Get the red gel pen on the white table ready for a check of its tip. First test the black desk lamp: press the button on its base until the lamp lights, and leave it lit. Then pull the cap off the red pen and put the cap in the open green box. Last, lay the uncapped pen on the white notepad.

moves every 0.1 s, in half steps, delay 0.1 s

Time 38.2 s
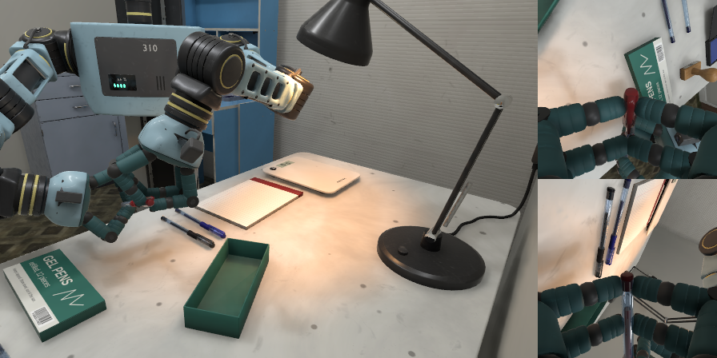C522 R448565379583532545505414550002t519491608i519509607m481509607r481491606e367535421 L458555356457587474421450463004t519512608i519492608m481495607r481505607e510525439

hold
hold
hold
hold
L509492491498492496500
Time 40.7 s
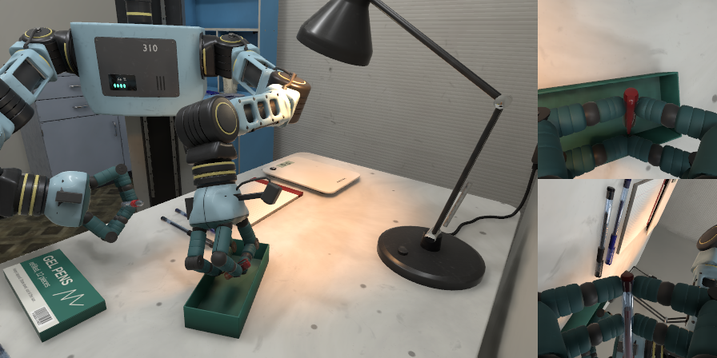C522 R449565379583532545505414550002t519491607i519509607m481509607r481491607e367535421 L489577346517590459467466412004t519512608i519492608m481495607r481505607e510528439

L499516503
hold
hold
hold
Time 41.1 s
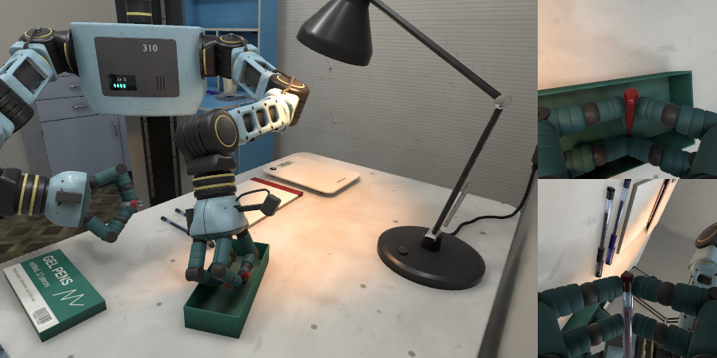C522 R449565379583532545505414550002t519491607i519509607m481509607r481491607e367535421 L489581346517589459467466412004t519512608i519492608m481495607r481505607e509529439

hold
Lt500495498i500508495m500506496r500494496
Rr500510494 Lt500499500i500499500m500499500r500499500
Lt500502500i500498500m500498500r500502500
Lt500504499i500496499m500496499r500504499
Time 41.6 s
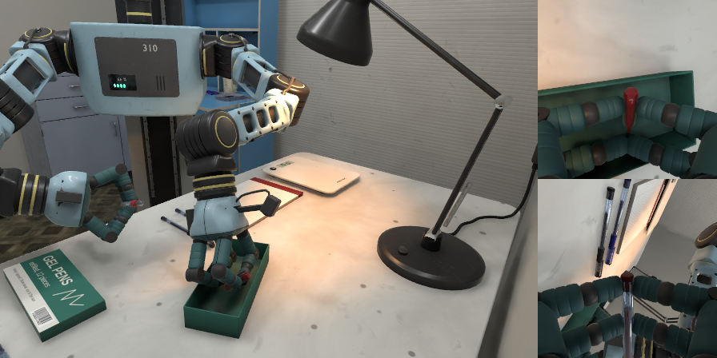C522 R449565379583532545505414550002t519491607i519509607m481509607r481491607e367535421 L489581346517589459467466412006t519513609i519490609m481494608r481506607e509529440

Lt500508499i500491499m500489500r500511500
Lt500509500i500490500m500489501r500511501
Lt500504501i500493501
Lt500499501m500495501r500505501
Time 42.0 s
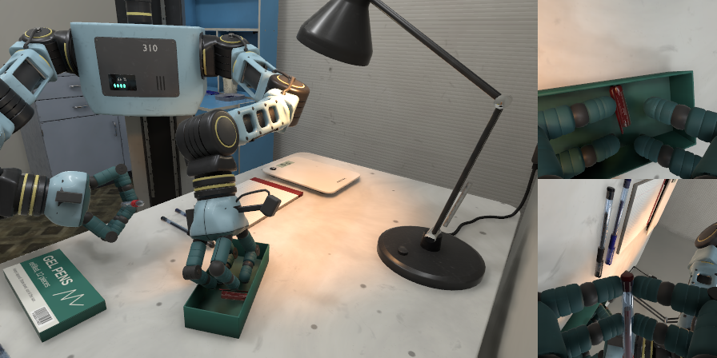C522 R449565379583532545505414550002t519491607i519509607m481509607r481491607e367535421 L489581346517589459467466412023t519521608i519482609m481484608r481515608e509529440

hold
Lr500501501
Lr500501501
hold
L499492503
L499478503
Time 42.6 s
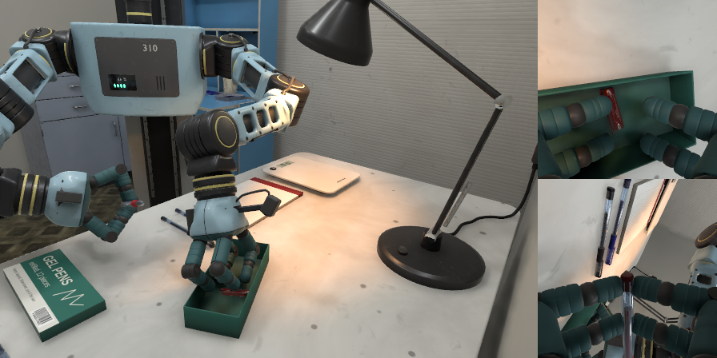C522 R449565379583532545505414550002t519491607i519509607m481509607r481491607e367535421 L489581346517589459467466412022t519519609i519481609m481481609r481519609e509529440

L499464503
L498450501
L490440507498506501500
L477434517496516500500
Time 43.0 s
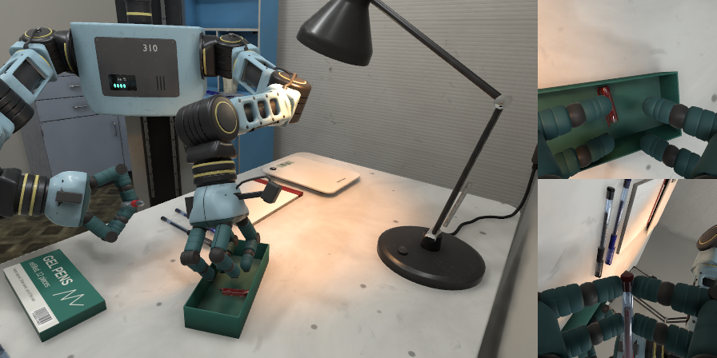C522 R449565379583532545505414550002t519491607i519509607m481509607r481491607e367535421 L489575346517589458467466412022t519519609i519481609m481481609r481519609e510528439

L462434528492528501500
L452436535489538500500
L446444540489542500500
L444450541489544500500
